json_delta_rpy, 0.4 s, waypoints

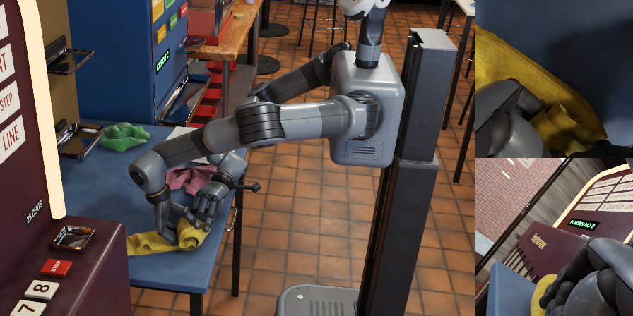R 449 256 803, 23 62 -75, 24 71 66, 0, tips 24 43 81, 23 47 124, 6 44 75, -13 40 67. L 481 268 797, -85 -6 -52, -51 -6 86, 15, tips 16 -28 123, 25 -59 125, 6 -60 125, -14 -62 122. Base. Camera 279 1497 1705, 6 -87 -48, -100 -9 3

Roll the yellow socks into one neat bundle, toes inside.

{"right": {"position": {"x": 0.0, "y": 0.1, "z": 0.0}, "thumb": {"thumb_x": 0.1, "thumb_y": 0.4, "thumb_z": -0.6}, "index": {"index_x": 0.1, "index_y": -1.0, "index_z": 0.2}, "middle": {"middle_x": 0.0, "middle_y": 0.0, "middle_z": -0.1}, "ring": {"ring_x": 0.2, "ring_y": 0.1, "ring_z": -0.1}}, "left": {"position": {"x": -0.8, "y": 0.2, "z": 7.1}, "rotation": {"roll": 0.0, "pitch": 0.1, "yaw": 0.0}, "grip": 0.29, "thumb": {"thumb_x": 0.7, "thumb_y": 2.7, "thumb_z": 0.4}, "index": {"index_x": 0.6, "index_y": -8.9, "index_z": -0.1}, "middle": {"middle_x": 0.0, "middle_y": -10.7, "middle_z": -0.1}, "ring": {"ring_x": -1.0, "ring_y": -6.0, "ring_z": -1.0}}}
